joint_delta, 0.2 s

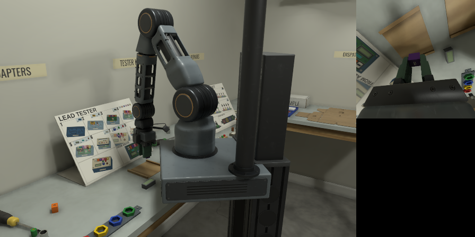R joints 48 29 142 3 9 -85, 243 -203 89, 1 0 -100, -55 83 0, 23. Torso joints 584. Base. Camera 184 841 540, -8 -96 -28, -100 8 -1

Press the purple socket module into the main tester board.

R614497514465489379477 B500500500
